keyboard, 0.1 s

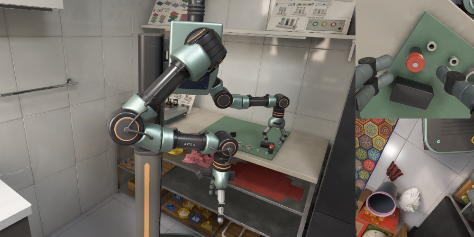R 167 578 724, 0 100 0, 0 0 100, 126, tips 0 -75 146, 12 74 147, -12 74 147. L 565 577 1279, 0 100 0, -100 0 6, 51, tips 0 35 146, 12 -34 147, -12 -34 147. Base. Camera 1446, 2 34 94, 100 -5 0

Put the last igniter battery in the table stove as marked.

L> f6 x23
